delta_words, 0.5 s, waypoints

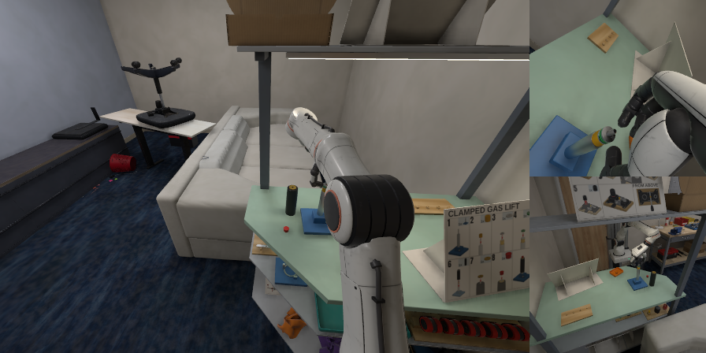R 248 480 633, -1 100 -7, 100 1 -5, 19, tips 24 38 155, 24 95 157, 9 61 105, -14 57 94, -30 56 84. Base. Camera 692, 0 56 83, 100 0 0

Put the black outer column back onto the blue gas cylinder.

R left 2 near 13 tipaway 0 open 1t500500500i500500500m500500500r500501499l500500500
